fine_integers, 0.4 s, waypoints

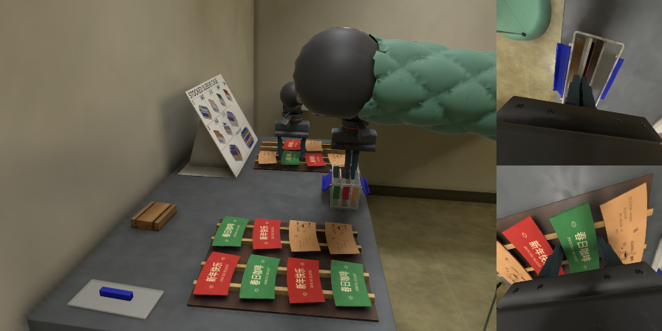R 743 -398 786, 0 0 -100, 100 6 0, 62. L 556 -148 833, 0 0 -100, 100 2 0, 3. Base. Camera 609 868 1221, 20 -91 -35, -98 -22 0
74313,-39752,78627,21531,22868,60,6246,55579,-14796,83251,-21968,-22446,-29,288,0,0,0

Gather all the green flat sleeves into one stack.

74323,-39751,78563,21529,22867,68,5015,55637,-14762,82058,-21974,-22459,-32,0,-1,1,4
